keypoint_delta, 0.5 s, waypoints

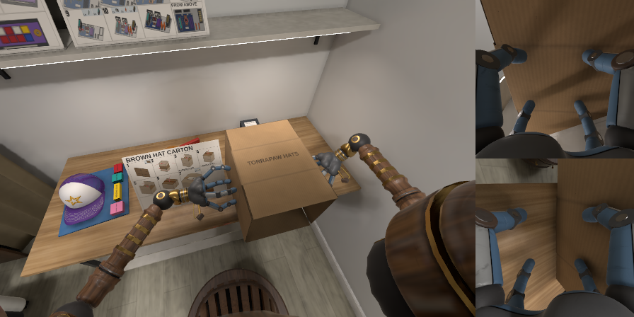R 356 804 510, -62 77 -16, -70 -45 55, 130, tips 0 -75 179, 75 0 179, 0 75 179, -75 0 179. L -35 706 410, 97 0 25, 17 71 -68, 130, tips 0 75 179, 75 0 179, 0 -75 179, -74 0 179. Base. Camera 876, 0 78 62, 100 0 0

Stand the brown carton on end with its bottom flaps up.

R514510504405449473472386497t500499500i500500499m500500500r500500500 L500518499501504498499498504t500500499i500500500m500500500r500500500 B500500500
